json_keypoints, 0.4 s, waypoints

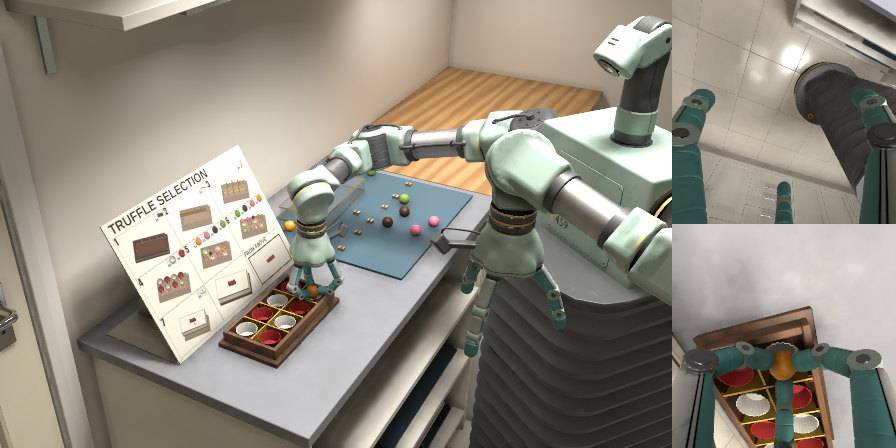R 487 -323 887, 0 0 -100, 13 99 0, 21, tips 0 -19 132, 15 9 132, -16 10 133. L 409 192 1159, 0 0 -100, 0 -100 0, 142, tips 0 82 147, 71 -41 147, -71 -41 147. Base. Camera 946 860 1786, -34 -79 -50, -92 40 0
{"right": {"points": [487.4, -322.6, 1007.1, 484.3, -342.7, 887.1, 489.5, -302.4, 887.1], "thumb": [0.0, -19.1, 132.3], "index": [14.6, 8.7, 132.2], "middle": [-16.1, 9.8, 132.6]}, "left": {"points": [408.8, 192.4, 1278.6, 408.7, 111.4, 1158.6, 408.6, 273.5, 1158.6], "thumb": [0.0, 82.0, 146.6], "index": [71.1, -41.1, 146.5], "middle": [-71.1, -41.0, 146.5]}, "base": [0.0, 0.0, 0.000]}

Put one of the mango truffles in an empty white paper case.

{"right": {"points": [487.4, -323.8, 1004.2, 485.6, -336.7, 884.2, 488.9, -310.9, 884.2], "thumb": [0.0, -15.5, 130.3], "index": [10.8, 6.3, 129.2], "middle": [-12.0, 6.0, 130.2]}, "left": {"points": [409.3, 192.4, 1278.5, 409.0, 111.4, 1158.5, 408.9, 273.5, 1158.5]}, "base": [0.1, 0.1, 0.000]}
